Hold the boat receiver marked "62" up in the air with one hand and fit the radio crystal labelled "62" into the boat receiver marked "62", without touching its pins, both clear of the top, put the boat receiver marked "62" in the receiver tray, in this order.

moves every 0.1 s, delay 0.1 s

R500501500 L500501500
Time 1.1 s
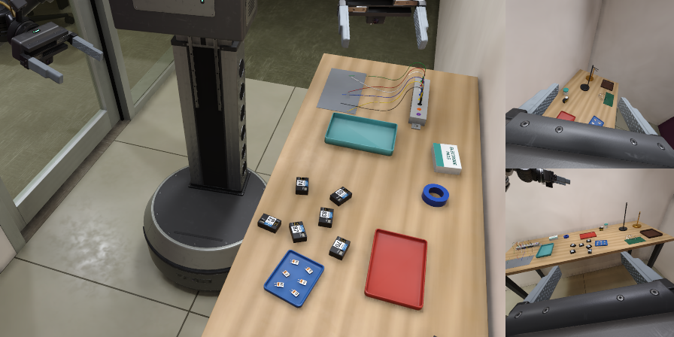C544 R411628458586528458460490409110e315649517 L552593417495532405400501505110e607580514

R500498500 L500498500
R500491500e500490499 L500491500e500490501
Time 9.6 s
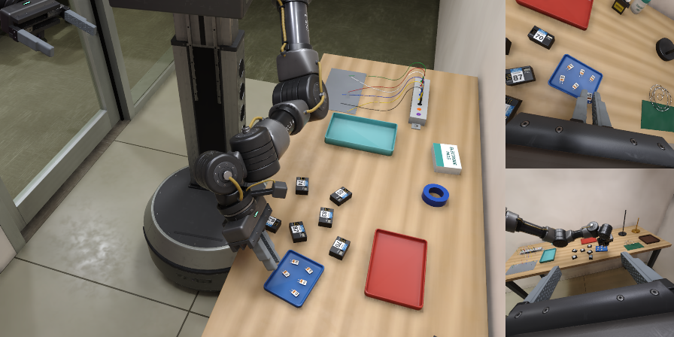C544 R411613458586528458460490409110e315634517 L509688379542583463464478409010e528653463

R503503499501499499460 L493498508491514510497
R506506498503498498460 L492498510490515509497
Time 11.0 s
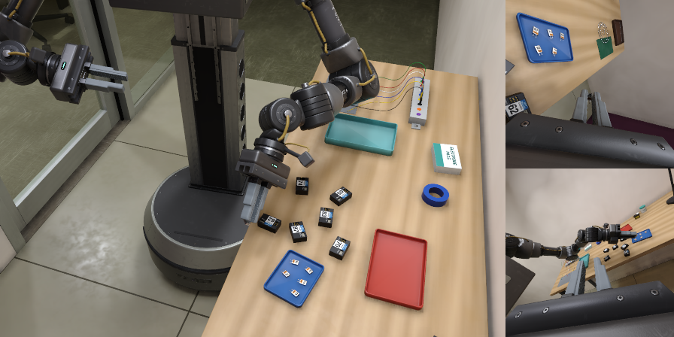C544 R439634446599511496491551415017e343649500 L495675401463553424439425477010e565661498

R525519489515494491500 L488482524490516507497
R524519488515493492500 L488481526490516508497
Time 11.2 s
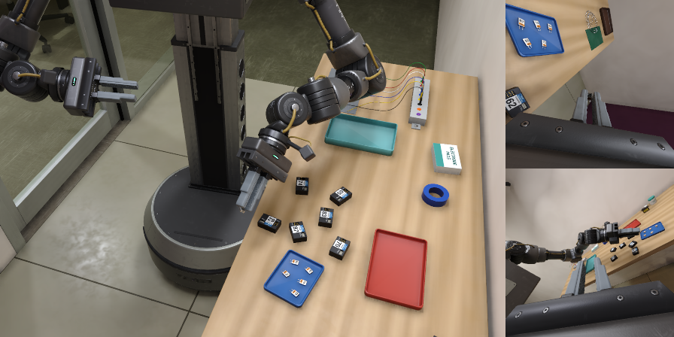C544 R444637444600505501498560420017e348650497 L493671405452546425440421489010e568660502

R525519488515493492500 L487480528490516508497
R525518488515494492500 L487480530490516507497
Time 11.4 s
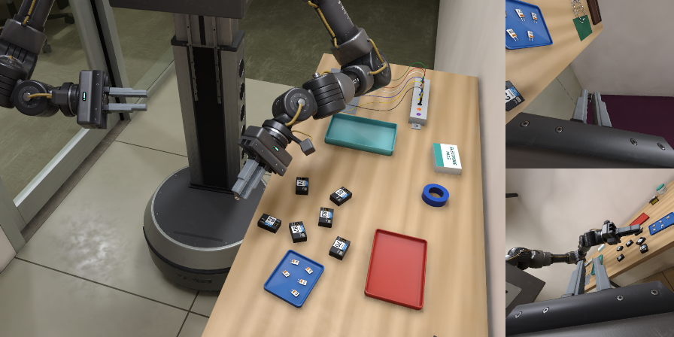C544 R448640442600500506504567426017e354650494 L491668410444540427443418499010e572659507

R525519488515494491500 L487480532490516507500
R524518488515493491500 L487478534491516507497
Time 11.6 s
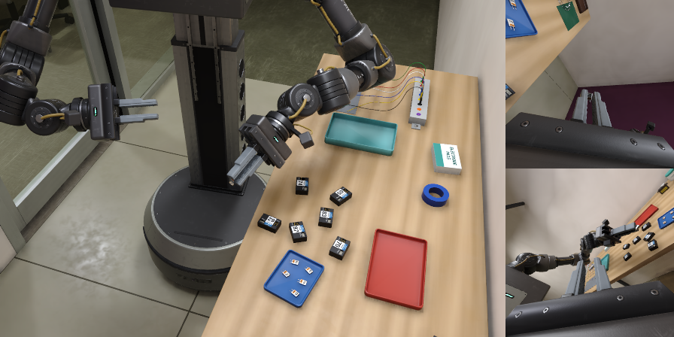C544 R453644440599493510512574434017e361650490 L488664416435532432447416511010e575657510

R524517488514493492500 L487478534491517507497
R525516488514494493500 L487479534491517507500e510494512
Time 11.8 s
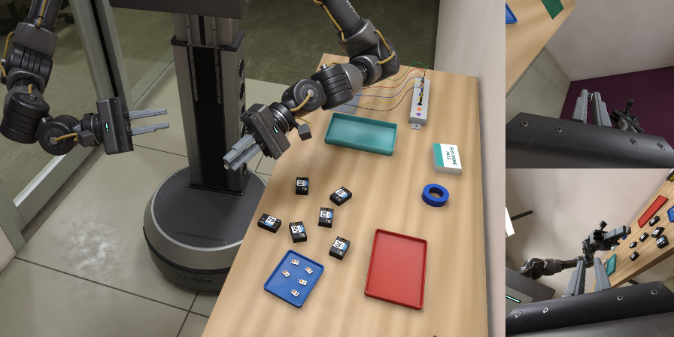C544 R459648437598484515522581445017e368647485 L485658425424523439455414524010e578656513

R527512491512496494500 L489481531492515507497
R527507495508497496500 L490484527493513506497
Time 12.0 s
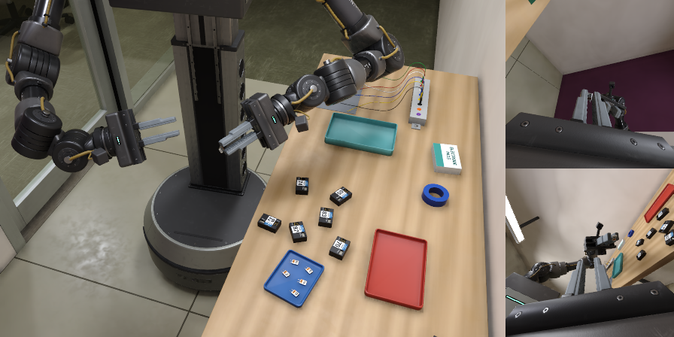C544 R463650435596479516527584452017e375643480 L483654430418517445461414532010e579655516

R526502499504498498500 L493488520495509504500
R524498501502499499500 L495493513497506503500
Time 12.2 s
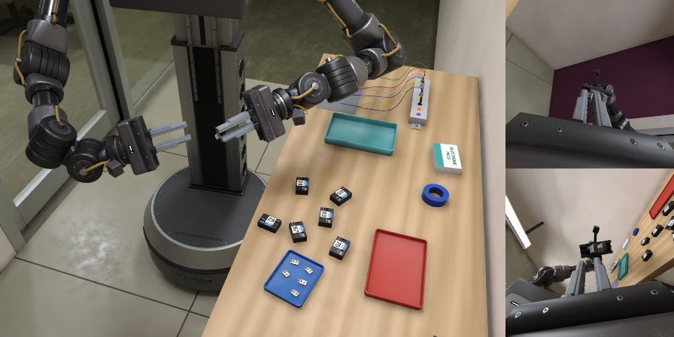C544 R469651434595475517530585456017e381641478 L481651435413511452467414539010e580654516

R518498502 L497497506
R511498502 L499500502499501500500
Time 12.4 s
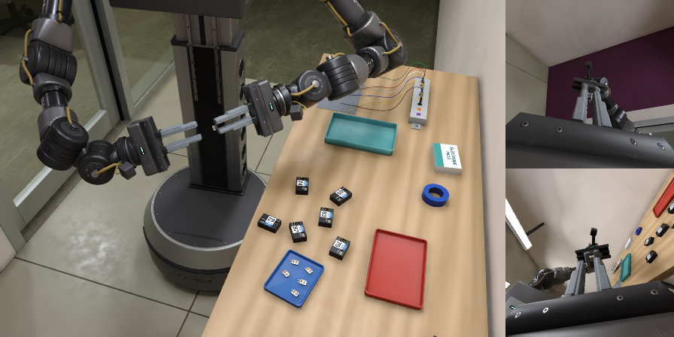C544 R473650435595475518531585458017e383642478 L480650437412509454470414542010e580654517

hold
R501501500
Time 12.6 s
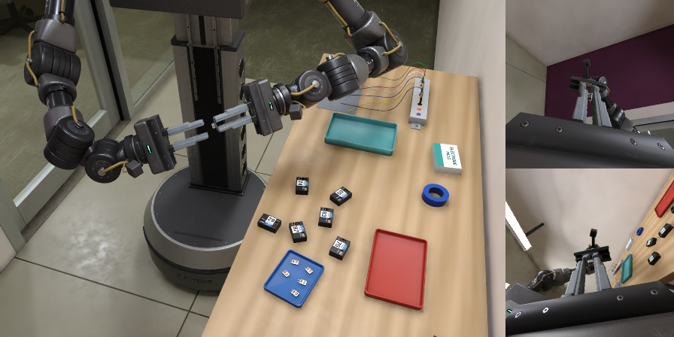C544 R475649435595475517530585458017e384643479 L480649437411509455470415542010e581654517

hold
L500501500500500500497
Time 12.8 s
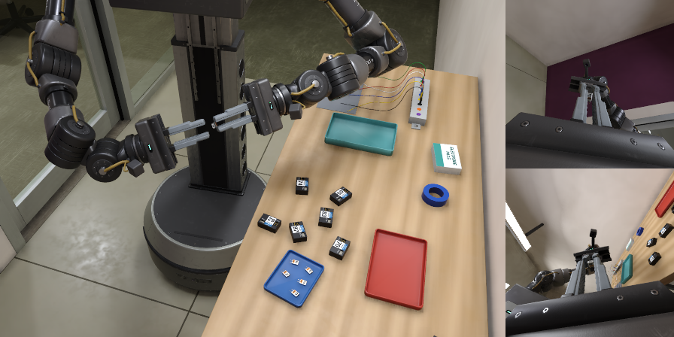C544 R475649435595475517530585458017e384642479 L480649437411509455470415542010e581654517

L500501500500500500497
L500501500500500500497
L500501500500500500497
R499502501 L500501500500500500497
L500501500500500500497
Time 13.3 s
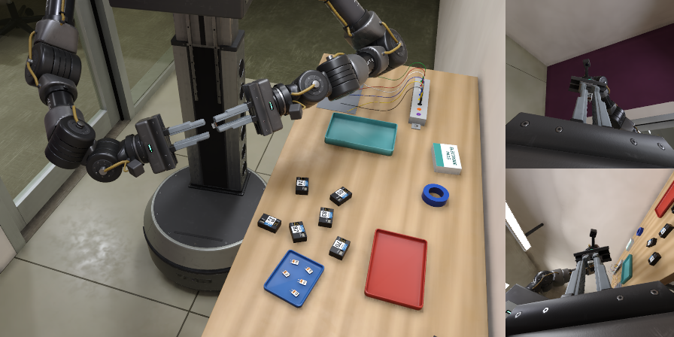C544 R475650435595475517530585458017e384643479 L480649437411509455470415542010e581654517

R500502500 L499501500500500500497
L499501500500500500497
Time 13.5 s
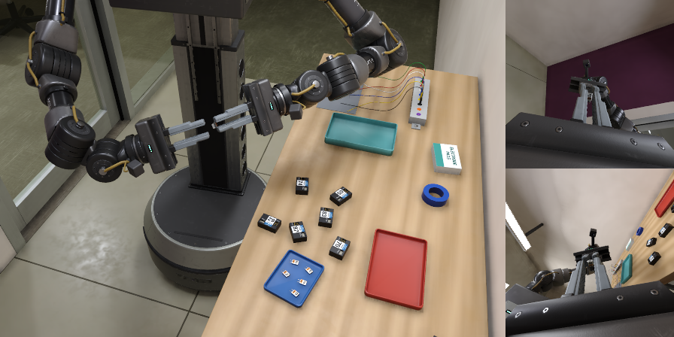C544 R475650435595475517530585458017e384643479 L480649437411509455470415542010e581654517

L500501500500500500497
R501501500 L500501500500500500497
R503500500
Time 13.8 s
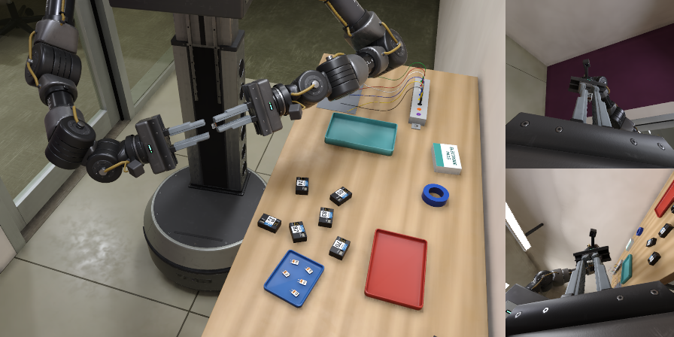C544 R475650435595475517530585458017e384642479 L480649437411509455470415542010e581654517

R506499501501499499500 L500501500500500500497
R509498501501498498500e513494495 L500501500500500500497
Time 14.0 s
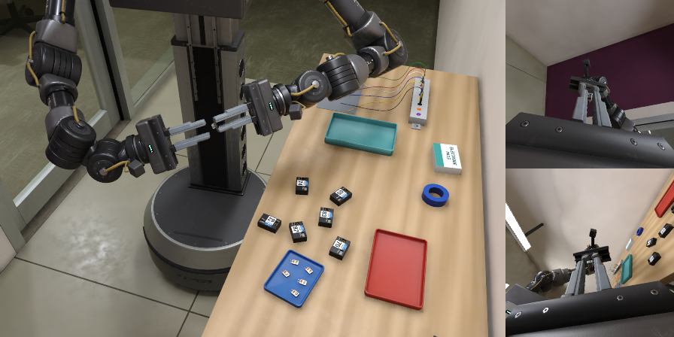C544 R476650435595475517530585458017e385642478 L480650437411509455470415542010e581654517

R509498500e513494495 L500501500500500500497
R507499500e508496498 L500501500500500500497
